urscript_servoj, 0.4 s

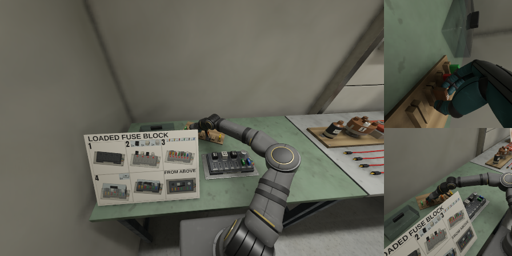R joints 49 63 79 91 -68 32 -38, 627 70 39, 49 -20 -85, 38 92 0, 21, tips 12 23 104, 17 56 105, 3 56 105. Torso joints 471. Base. Camera 24 151 592, 75 -7 -66, -9 -100 0
servoj([0.8555, 1.0997, 1.3775, 1.5886, -1.1935, 0.5668, -0.6682])
rq_move(190)
set_thumb([0.012, 0.023, 0.104])
set_index([0.017, 0.056, 0.105])
set_middle([0.003, 0.056, 0.105])
set_torso([0.471])
set_base([0.000, 0.000, 0.0000])

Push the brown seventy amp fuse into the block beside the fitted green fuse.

servoj([0.8560, 1.0999, 1.3760, 1.5901, -1.1944, 0.5650, -0.6667])
rq_move(206)
set_thumb([0.013, 0.026, 0.104])
set_index([0.017, 0.053, 0.105])
set_middle([0.003, 0.052, 0.105])
set_base([0.000, 0.000, -0.0001])
